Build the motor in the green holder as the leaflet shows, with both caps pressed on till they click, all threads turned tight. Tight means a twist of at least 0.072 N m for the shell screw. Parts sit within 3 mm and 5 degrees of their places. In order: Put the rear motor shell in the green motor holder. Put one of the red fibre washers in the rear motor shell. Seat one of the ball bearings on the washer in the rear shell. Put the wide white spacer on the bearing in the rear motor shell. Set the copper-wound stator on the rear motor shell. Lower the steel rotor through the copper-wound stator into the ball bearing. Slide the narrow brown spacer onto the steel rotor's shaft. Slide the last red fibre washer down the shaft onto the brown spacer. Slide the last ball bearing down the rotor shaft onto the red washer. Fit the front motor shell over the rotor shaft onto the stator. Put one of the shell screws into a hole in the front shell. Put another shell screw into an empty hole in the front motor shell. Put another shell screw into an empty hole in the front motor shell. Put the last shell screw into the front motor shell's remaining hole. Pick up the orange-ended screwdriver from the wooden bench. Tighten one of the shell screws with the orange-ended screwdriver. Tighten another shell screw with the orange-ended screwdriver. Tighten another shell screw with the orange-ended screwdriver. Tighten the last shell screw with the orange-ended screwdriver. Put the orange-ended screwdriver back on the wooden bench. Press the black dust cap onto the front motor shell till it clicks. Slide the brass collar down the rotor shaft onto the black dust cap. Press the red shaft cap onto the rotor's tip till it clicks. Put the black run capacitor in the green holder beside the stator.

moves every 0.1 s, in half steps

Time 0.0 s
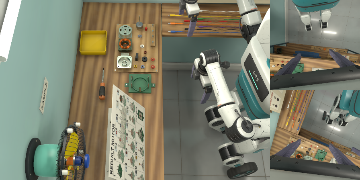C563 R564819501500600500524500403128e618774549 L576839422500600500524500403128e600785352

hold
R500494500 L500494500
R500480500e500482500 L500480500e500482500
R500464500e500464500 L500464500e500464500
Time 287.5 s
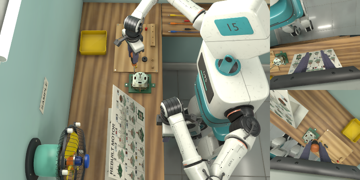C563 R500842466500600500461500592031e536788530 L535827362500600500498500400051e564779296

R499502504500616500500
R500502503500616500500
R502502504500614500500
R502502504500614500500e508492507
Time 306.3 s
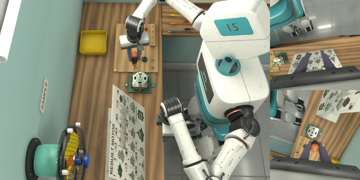C563 R502841465500600500405500470031e535791530 L535826362500600500498500400051e564779296

R503500503500386500500
R503500503500386500500
R502500504500386500500
R503504505501386498500e502500501
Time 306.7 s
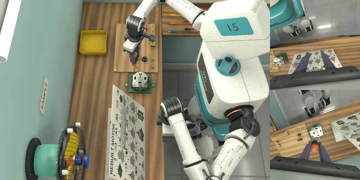C563 R502841466500600500461500408031e535793530 L535826363500600500498500400051e564779296

R502508504501394498500
R500508503500434500500
R502506501500484500500
R501502498500544500500
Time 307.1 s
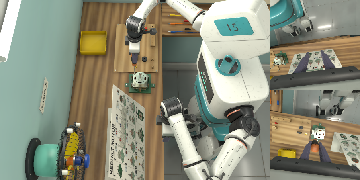C563 R503842466500600500493500400031e536793531 L535826363500600500498500400051e564779296

R498502496500592500500
R498502496500612500500
R498502496500614500500
R497502497500614500500e502490501
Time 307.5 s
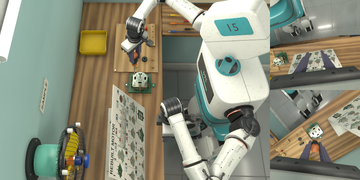C563 R502842465500600500422500437031e535793530 L535826362500600500498500400051e564779296

R497502497500616500500
R496502499500616500500
R496502499500616500500
R494502500500616500500
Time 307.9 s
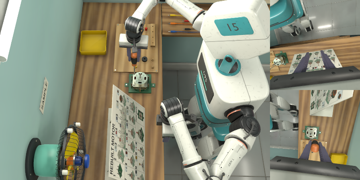C563 R501842465500600500402500519031e535791530 L535827362500600500498500400051e564779296

R496502502500614500500
R496502502500614500500e505490504
R497502503500616500500
R497502503500616500500
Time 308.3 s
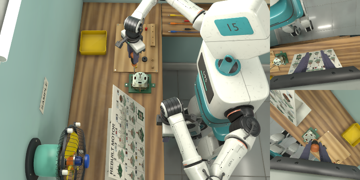C563 R501842465500600500442500581031e536790530 L535827362500600500498500400051e564779296

R499502504500616500500
R499502504500616500500
R502502504500616500500
R502502504500614500500e506492505
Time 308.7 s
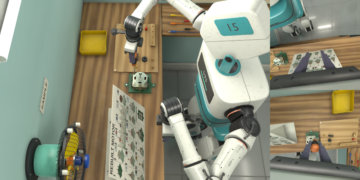C563 R500842466500600500535500594031e536790531 L535826362500600500498500400051e564779296

R502502504500614500500
R503502503500616500500
R503502503500616500500
R504502501500616500500e506492505
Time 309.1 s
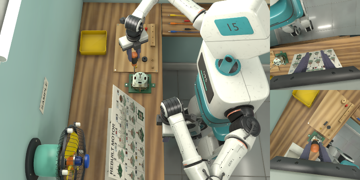C563 R501842467500600500594500533031e537788532 L535827362500600500498500400051e564779296

R504502501500608500500
R503502500500566500500
R500502500500524500500
hold
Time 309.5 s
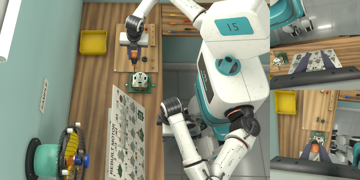C563 R502842467500600500600500493031e538787532 L535827362500600500498500400051e564779296

hold
R500496500500492500500
R500490500500480500500
R497490500500444500500
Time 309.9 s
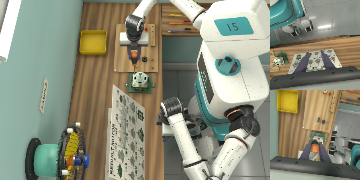C563 R502841467500600500600500505031e538787532 L535827363500600500498500400051e564779296

R496494499500406500500
R494498498500388500500
R494500498500386500500e497502497
R497500497500386500500
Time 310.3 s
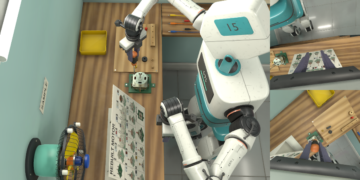C563 R501841467500600500564500577031e537788531 L535827362500600500498500400051e564779296

R498498496499386502500
R498498496499386502500
R501500496500386500500
R501500496500386500500e497502497
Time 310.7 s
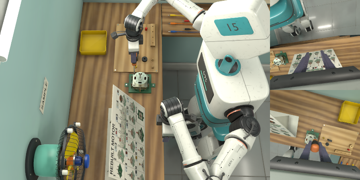C563 R501841466500600500484500599031e536790531 L535826363500600500498500400051e564779296

R501500496500386500500
R501500496500386500500
R503500497500386500500
R503500497500386500500e498502499
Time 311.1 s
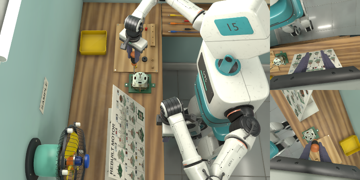C563 R501841465500600500415500552031e535791530 L535827362500600500498500400051e564779296

R505500497500386500500
R506498500500386500500
R504500501501386498500
R504500501501386498500
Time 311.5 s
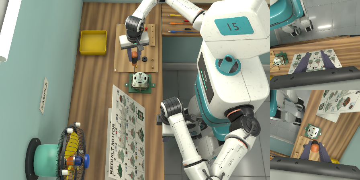C563 R502841465500600500405500470031e535792530 L535827363500600500498500400051e564779296

R504500501500386500500e503498503
R503500503500386500500
R503498503500386500500
R502504504500386500500
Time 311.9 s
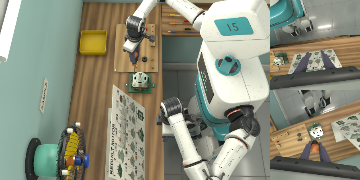C563 R503841465500600500461500408031e535792530 L535826362500600500498500400051e564779296

R502508504500394500500
R500508503500434500500
R502506501500484500500
R500504497500544500500
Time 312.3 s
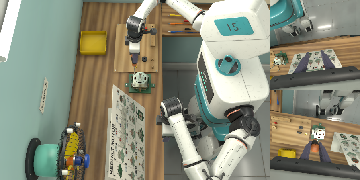C563 R503842466500600500493500400031e536794531 L535826362500600500498500400051e564779296

R498502496500592500500e500492500
R498502496500612500500
R497502497500614500500
R497502497500614500500
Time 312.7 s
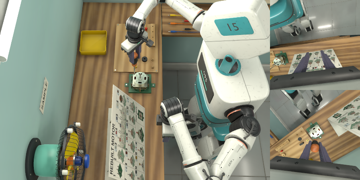C563 R502842465500600500422500437031e535793530 L535827362500600500498500400051e564779296

R497502497500616500500
R496502499500616500500e502494501
R496502499500616500500
R494502500500616500500
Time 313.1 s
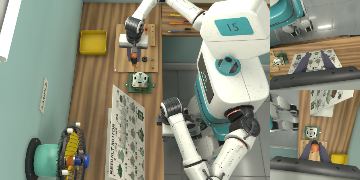C563 R501842465500600500402500519031e535792530 L535827362500600500498500400051e564779296

R496502502500614500500
R496502502500614500500e505488504
R497502503500616500500
R497502503500616500500
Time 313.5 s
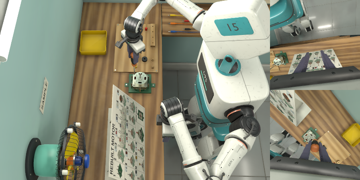C563 R500842466500600500451500587031e535790530 L535826362500600500498500400051e564779296

R499502504500606500500
R500502503500566500500
R500502500500524500500
hold
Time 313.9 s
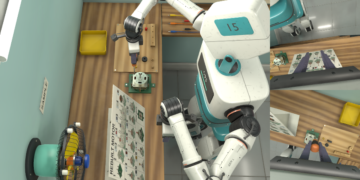C563 R500842466500600500489500599031e536790530 L535826363500600500498500400051e564779296

hold
R500502503500542500500
R500502503499578502500
R500502503500560500500
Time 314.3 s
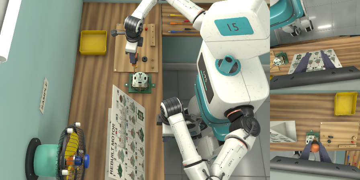C563 R500842466500600500523500597031e536790531 L535826363500600500498500400051e564779296

hold
hold
hold
R500502503500544500500
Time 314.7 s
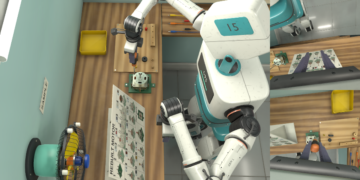C563 R500842466500600500531500595031e536790531 L535826362500600500498500400051e564779296

R502502504500580500500e506492505
R503502503500560500500
R502502501
hold
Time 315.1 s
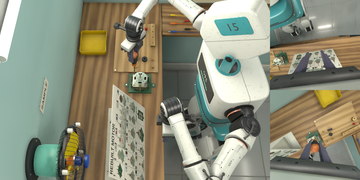C563 R501842467500600500561500580031e537789531 L535826362500600500498500400051e564779296

hold
R500502500500498500500
R500502500500494500500
R500498500500488500500
R500492500500486500500
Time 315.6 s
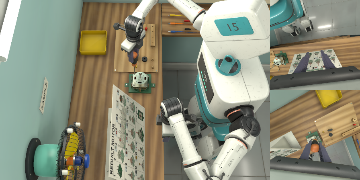C563 R501842467500600500557500582031e537789531 L535827362500600500498500400051e564779296

R500484500500490500500
R498480499500494500500
R498488499
R500496500
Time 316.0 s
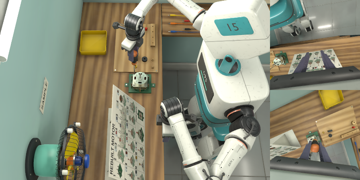C563 R501839467500600500553500585031e536788531 L535826362500600500498500400051e564779296

hold
hold
R500488500
R496478502
R481470507503510500500
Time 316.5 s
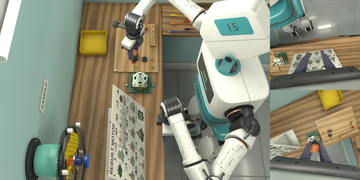C563 R500837467500600500553500585031e536787531 L535826363500600500498500400051e564779296

R460470513504522501500
R433488519509538502500
R414512521516550503500e467480456
R406532514522556505500e459476441
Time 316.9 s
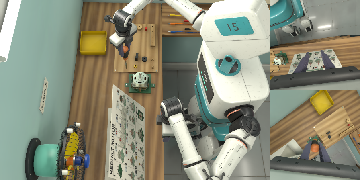C563 R487835471501600507573495568031e531784524 L535827363500600500498500400051e564779296

R403542509528556511500e452488427
R405552503531554513500e448500413
R411558499532554515500
R423564497532550517500
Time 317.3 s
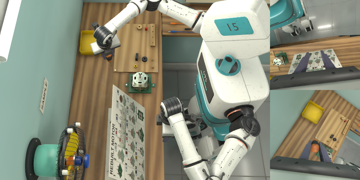C563 R469844471500597525593490535031e520783505 L535826363500600500498500400051e564779296

R439568495531544519500
R462568491524534518500
R483564486515522513500
R494556474500510506500
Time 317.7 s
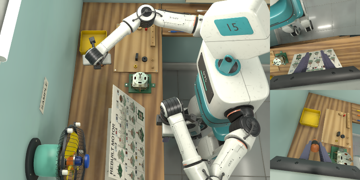C563 R458859470500589545600499503031e515791488 L535827362500600500498500400051e564779296

R498548459490502502500
R499554449482500500500
R498558451479500500500
R499558452479500500500
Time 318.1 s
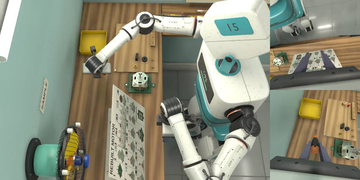C563 R458869460500593537600499501032e514796484 L535827362500600500498500400051e564779296

R502560454479498500500
R501562462479498500500
R499564467480500499500
R499564473482500500500
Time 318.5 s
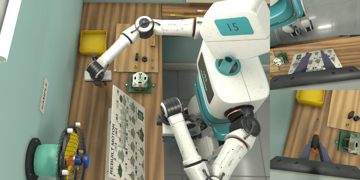C563 R458882451500597525600499502032e514803483 L535826363500600500498500400051e564779296

R500562476482500500500
R500552484486500501500
R499542489489500501500
R500530494
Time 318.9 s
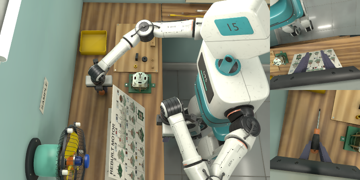C563 R458893448500599516600500502032e514809483 L535826362500600500498500400051e564779296

R500518497
hold
hold
hold
R500502500496500499516
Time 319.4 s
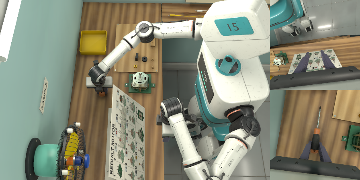C563 R458895447500599516600500502031e515810483 L535826362500600500498500400051e564779296

hold
hold
hold
hold
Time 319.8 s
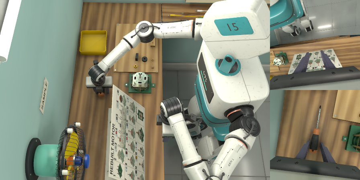C563 R458896447500599514600499502047e515810483 L535827363500600500498500400051e564779296

hold
hold
R500490497
R500476497
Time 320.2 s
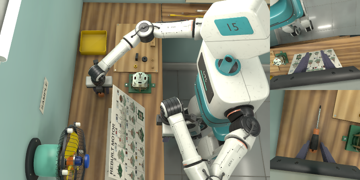C563 R458895447500599514600499502047e515810484 L535826363500600500498500400051e564779296

R501458496500496500500
R506446500500490500493
R515448513500472497500
R525460532498454493500
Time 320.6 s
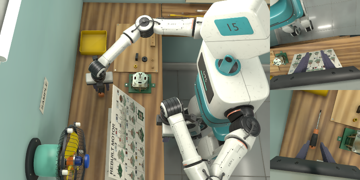C563 R460885448499599514599499512047e515804489 L535827362500600500498500400051e564779296

R533474547498436490500
R538480554496424489500
R543484558496420489500
R543484558496420489500
